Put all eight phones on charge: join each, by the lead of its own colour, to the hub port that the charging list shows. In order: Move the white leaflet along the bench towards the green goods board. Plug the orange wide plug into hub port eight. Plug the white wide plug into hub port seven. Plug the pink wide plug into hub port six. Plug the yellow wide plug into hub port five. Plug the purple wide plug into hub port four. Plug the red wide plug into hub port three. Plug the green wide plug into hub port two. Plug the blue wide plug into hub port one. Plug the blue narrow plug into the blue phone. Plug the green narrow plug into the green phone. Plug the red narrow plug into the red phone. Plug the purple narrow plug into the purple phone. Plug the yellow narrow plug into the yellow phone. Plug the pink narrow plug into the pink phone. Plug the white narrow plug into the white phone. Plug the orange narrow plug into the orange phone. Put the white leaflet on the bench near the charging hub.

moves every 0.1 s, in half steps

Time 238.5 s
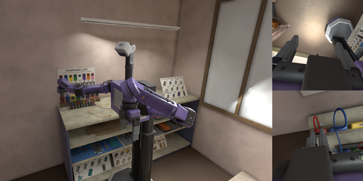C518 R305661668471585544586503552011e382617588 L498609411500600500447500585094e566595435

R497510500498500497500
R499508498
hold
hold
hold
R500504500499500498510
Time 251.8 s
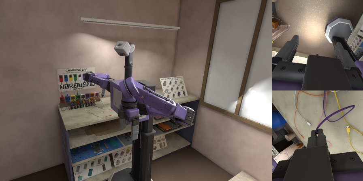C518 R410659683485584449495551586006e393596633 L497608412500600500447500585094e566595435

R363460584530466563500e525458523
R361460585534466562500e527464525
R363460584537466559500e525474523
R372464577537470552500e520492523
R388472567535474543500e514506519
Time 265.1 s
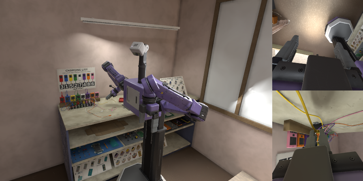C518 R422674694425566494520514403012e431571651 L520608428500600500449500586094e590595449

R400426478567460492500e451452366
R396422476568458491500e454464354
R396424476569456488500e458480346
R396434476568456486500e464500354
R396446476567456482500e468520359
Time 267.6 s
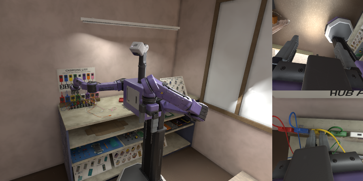C518 R329657682454577544571502571012e410610595 L520608428500600500449500586094e590595449

hold
hold
hold
R500504500502500499500
R500510500502500496500
R498512501
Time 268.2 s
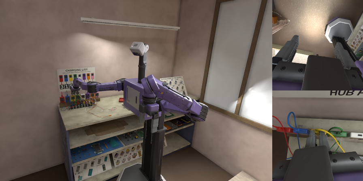C518 R329658683454577544570501571012e410611595 L520608428500600500449500586094e590595449

R498512501
hold
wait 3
R500502500
R500508500
R501516502499500498500
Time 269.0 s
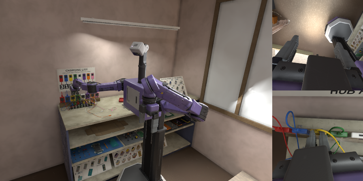C518 R329660683455577544571501571012e410612596 L520609428500600500449500586094e590595449

R501522502
R500524503498500497500
R498524501
R497522502
R498516501498500497500
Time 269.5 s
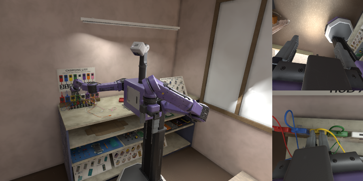C518 R329660683454577545571501571011e410613596 L521609427500600500449500586094e590595449

R498508501
hold
hold
R500508500499500498500
hold
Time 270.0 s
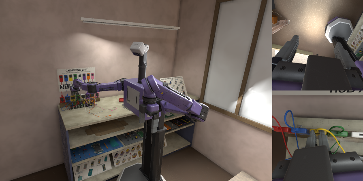C518 R329660683455577545571501570011e410612596 L521609428500600500449500586094e590595449

hold
R498502501500502500500
R500498500500506500500e502508496
R499498498503516500500
R499498498503524500500
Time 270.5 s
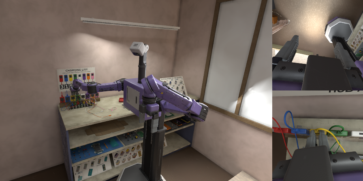C518 R329660683456577547574501568011e410613595 L520609428500600500449500586094e590595449

R498498497503530500500
R499498498503532500500
R497502500503522500500
R498504501
R498510501499502498500
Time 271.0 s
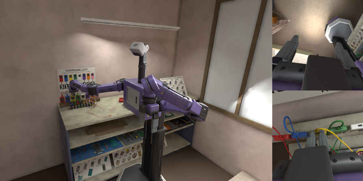C518 R329660682466575556585499553011e410615595 L520609428500600500449500586094e590595449

R500514500
R498520501496500498500
R498524501
R497524502
hold
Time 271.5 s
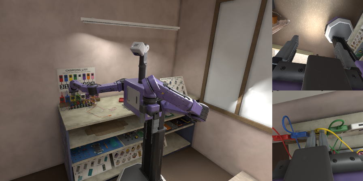C518 R329661682465575556585500553011e410616596 L521609427500600500449500586094e590595449

R498514501498500497500
R500506500499500498500
hold
hold
R500504500
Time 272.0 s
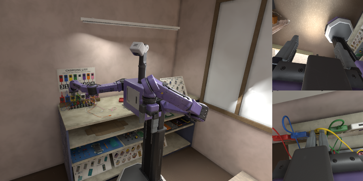C518 R329661682466575556585500552011e410616595 L520609428500600500449500586094e590595449

Re501506502
hold
hold
hold
R500502500500500500510
R500500500500500500504
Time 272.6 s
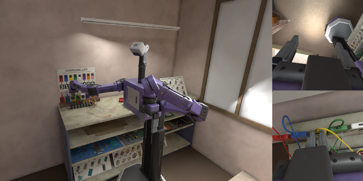C518 R329661682466575556585500552011e410616595 L520609428500600500449500586094e590595449

R498496501
hold
R500496500
hold
R502498499500500500485
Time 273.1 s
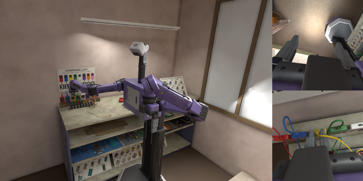C518 R329660682466575556585500552011e410616595 L520608428500600500449500586094e590595449

hold
R498500501
R498504501499500498500
R498508501
R498516501496500498500
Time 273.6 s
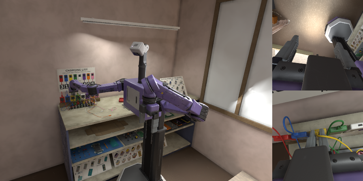C518 R329660682466575556585499552011e410616596 L521609428500600500449500586094e590595449

R498522501
hold
hold
R498514501498498497500
R498508501
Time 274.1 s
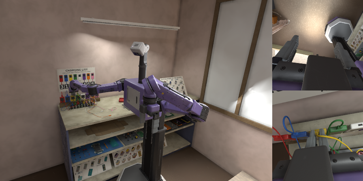C518 R329660682465575556585500553011e410616596 L521609427500600500449500586094e590595449

R498506501499500498500
hold
hold
hold
R500502500
R500500500495500496500
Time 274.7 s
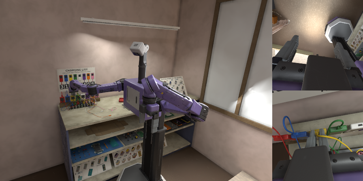C518 R329660682466575556585500553011e410616595 L520609428500600500449500586094e590595449

R498498501486500491500
R498498504476500485500
R496498505470500483500
R496498505468500481500
R496500505468500481500
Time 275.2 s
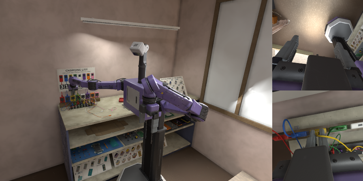C518 R329660683475588541585500552011e408608606 L520609428500600500449500586094e590595449

R498500504472500483500
R500502503480500490500
R498504501
R498506501496500498500
hold
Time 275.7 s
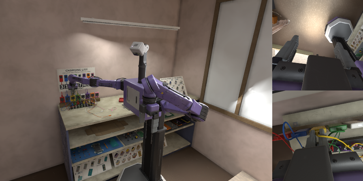C518 R329660683481593531585500552011e408604619 L520609428500600500449500586094e590595449

hold
hold
R498508501
R498514501
R498520501499500498500
R498524501
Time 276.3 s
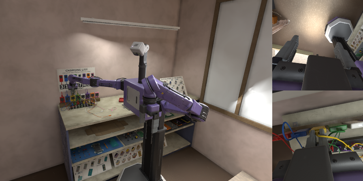C518 R329660683481593531585500552011e408605620 L521609427500600500449500586094e590595449

R498524504
R498520504
R498508501
R500502500500500500500e496504485
R498500501
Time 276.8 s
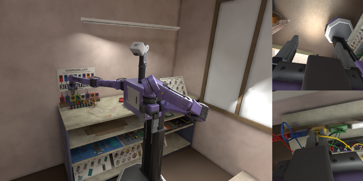C518 R329661683481593530585500552011e408605621 L520609428500600500449500586094e590595449

hold
R500500500
hold
hold
R500500500501500502510
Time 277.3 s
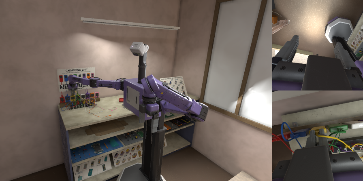C518 R328661683481593531585500552011e408606620 L520608428500600500449500586094e590595449

R500500500500500500506
hold
R500500500500500500500
hold
hold
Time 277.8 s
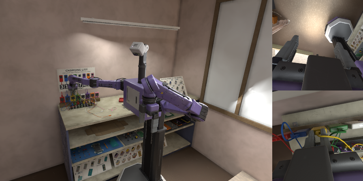C518 R328661683481593531585500553017e408606619 L520608428500600500449500586094e590595449

R500498500
R502486496
R507472492
R510452487
R517442482
R529446478494502499500
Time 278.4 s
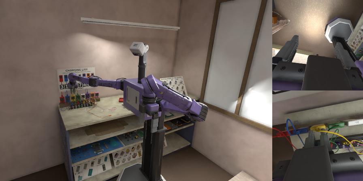C518 R330654681481593531585500553017e408601614 L520608428500600500449500586094e590595449

R549464475488502497500e501466452
R579492475475506494500e505466451
R606516475467508493525e507464452
R629532472459510489500e511456462
R645538470455510487500e512452476
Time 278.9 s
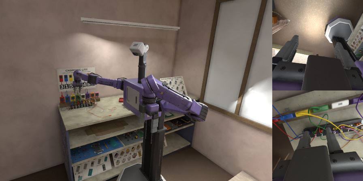C518 R347652676485598515587506548042e409593604 L520609428500600500449500586094e590595449

R653538467452510486500e512448493
R655538466451512485500e512452509
R655538466451512482500e511454522
R655538466451512479500e508464534
R654536468451510479500e507470545
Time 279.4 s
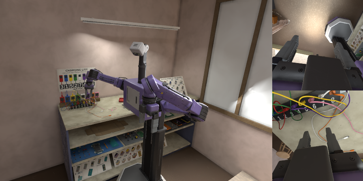C518 R377659670494599484591512539042e412583604 L520609428500600500449500586094e590595449

R654534468451510479500e504480552
R654532468451510479500e503490560
R654532468453510478500e502500566
R656532467455510477500e502510572
R654530468455508477500e501520577
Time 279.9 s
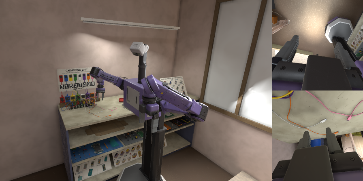C518 R414667662506585448596509526042e413581617 L520609428500600500449500586094e590595449

R647528472456508475500e502530579
R635526476460506477500e504538578
R607528482468504481500e504540565
R578530486478502487500e503540550
R544538492488502491500
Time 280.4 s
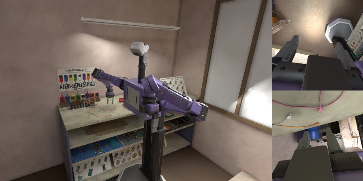C518 R440673657514567427598502520042e413588631 L520608428500600500449500586094e590595449

R522544496
R507542500
R501534502
hold
R500508500500500500500
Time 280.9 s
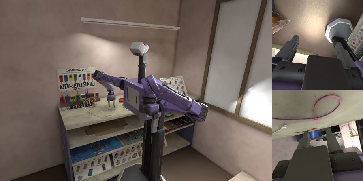C518 R443681656515565425598500520042e414593636 L520608428500600500449500586094e590595449

hold
hold
hold
R501512492500500500479
R504526482500502500500
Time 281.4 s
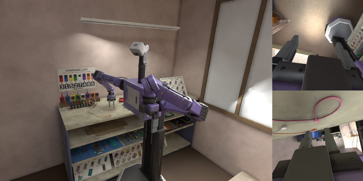C518 R443683655515564425598500520021e414593636 L520608428500600500449500586094e590595449

R506538478
R506542481500504500500e497524502
R503536488
R501526494
R502514499
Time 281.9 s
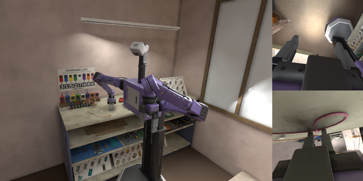C518 R444690652514564425598500518021e413597637 L520608428500600500449500586094e590595449

hold
R500504500
R500504500500500500479
hold
hold
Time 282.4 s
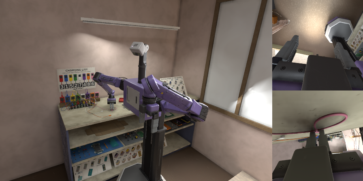C518 R444690652514564424598500518011e413597637 L520609428500600500449500586094e590595449

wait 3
R500490500
R500476500
R500454500
R498440501503500500500
R492440509508500504500
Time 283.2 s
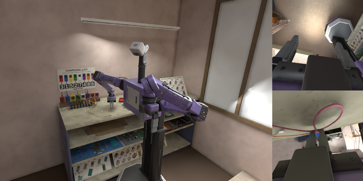C518 R444684653514565425598500518011e413593634 L520608428500600500449500586094e590595449

R482448519514498509500e496468465
R466460538525498516500e494472459
R451466555537496522500e494474452
R439468569547496529500e495474446
R432468576554494532500e495478441
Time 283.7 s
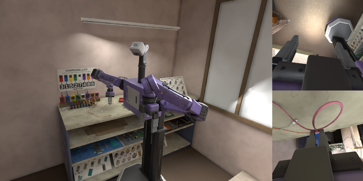C518 R437675660507578438598507520011e412586625 L520608428500600500449500586094e590595449

R429466579559494531500e496484438
R429464582560492530500e496490438
R427462583562492528500e496500438
R428460584561492527500e494510439
R428458584562492526500e494520439
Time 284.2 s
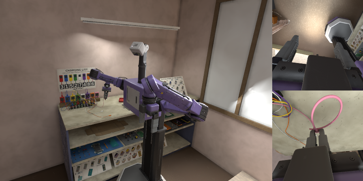C518 R422667677490597477593518531011e411585612 L520609428500600500449500586094e590595449

R430458583563492523500
R430456583564492522500
R430454583564492519500e495544446
R430452583565492516500e494556449
R433454581565492513500e495568456
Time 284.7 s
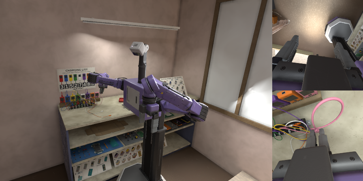C518 R406657695474594521588514545011e410592601 L520609428500600500449500586094e590595449

R438462574558494511500e497562472
R448472567547496509500e496560485
R456492558533498507500
R463512553521498504500
R467528550511500502500
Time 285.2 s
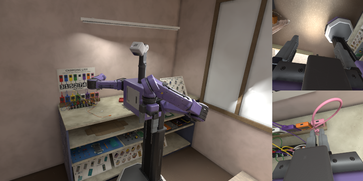C518 R393651711466578553586502552011e409604598 L520609428500600500449500586094e590595449

R474536545
R479532536
R487526525
R494514515
hold
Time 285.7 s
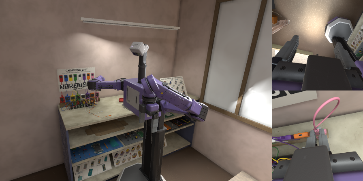C518 R389657719466577555586501552011e408607605 L520608428500600500449500586094e590595449

hold
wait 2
R500502500
R500504500
R500508500
R500512500e500512497
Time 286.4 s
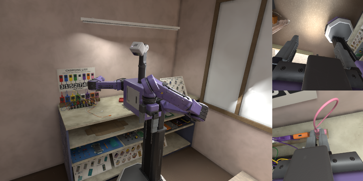C518 R389658719466577555586501552011e408608605 L520609428500600500449500586094e590595449

R500514500
R500514500
R498516501498498501500
R498520501497498500500
R500524503
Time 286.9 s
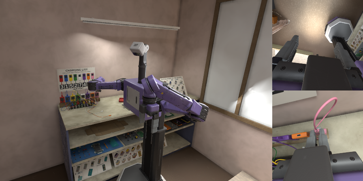C518 R389660719465576555585502552011e408609606 L521609427500600500449500586094e590595449

R498528501496500498500
hold
R497516502
R498508501498500497500
R498504501499500498500
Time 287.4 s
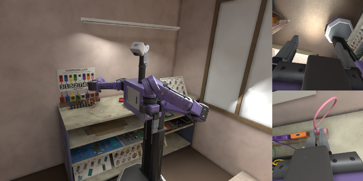C518 R389661719465576555585502552011e408610606 L521609427500600500449500586094e590595449

R498502501
hold
hold
R500502500497500500510
R500502500497500500506
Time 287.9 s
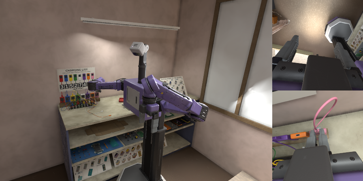C518 R389661719465576555586502552011e408609605 L520609428500600500449500586094e590595449

hold
R500500500500500500500
hold
R504490492
R508480487e501496482
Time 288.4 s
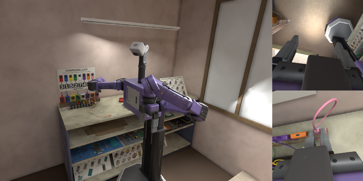C518 R389661719466577554586502552017e408609605 L520609428500600500449500586094e590595449

R515462476
R520450470
R519450468501506504500
R514462472500512510500
R505482476499524518500
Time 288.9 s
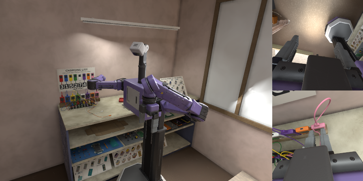C518 R392652713465576555587504549017e409604599 L520609428500600500449500586094e590595449

R497496482498534527525e507500460
R490508483498542534500
R490510483497548540500
R489512478495550544500
R489510476492550546500
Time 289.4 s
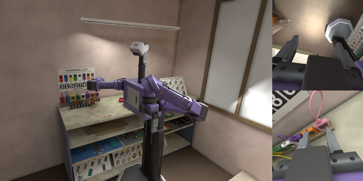C518 R391653709466568565594528521042e411603590 L520608428500600500449500586094e590595449

R489512473492550549500
R491512472490550550500
R493514468487550550500e516468468
R495512466484552552500e515464471
R497512462481552554500e517450480
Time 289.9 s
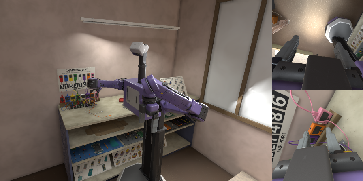C518 R389656702468561572577561483042e414597582 L520609428500600500449500586094e590595449

R497514460478554557500e518440487
R499516456475556557500
R501516452471560557500
R503516448468562557500
R505518444466564558500
